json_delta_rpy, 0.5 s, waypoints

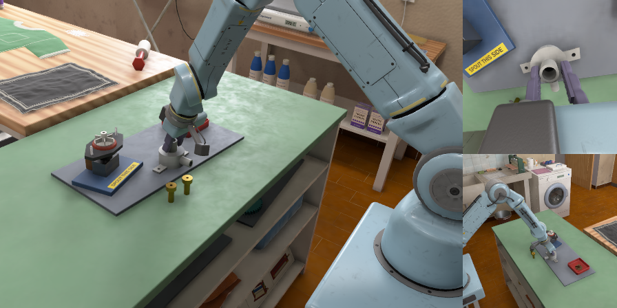R 635 -28 61, 36 -2 -93, -6 -100 0, 30. Base. Camera 72 658 586, 43 -74 -52, -84 -54 9

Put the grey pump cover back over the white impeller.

{"arm": {"position": {"x": -0.6, "y": 0.1, "z": 0.0}, "grip": 0.27}, "base": {"forward": 0.0, "left": -0.2, "turn_left": 0.0}}
